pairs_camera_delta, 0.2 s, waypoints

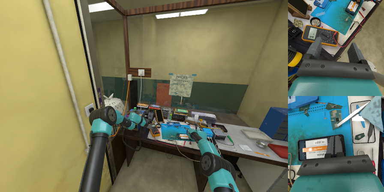R 495 402 1006, 5 33 94, 100 1 -6, 2. L 50 282 965, 78 44 43, 29 36 -89, 76. Camera 780, 0 -93 -37

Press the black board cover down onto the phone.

R: position x=+0 y=+0 z=+0 grip=-2 | L: position x=+0 y=+0 z=+0
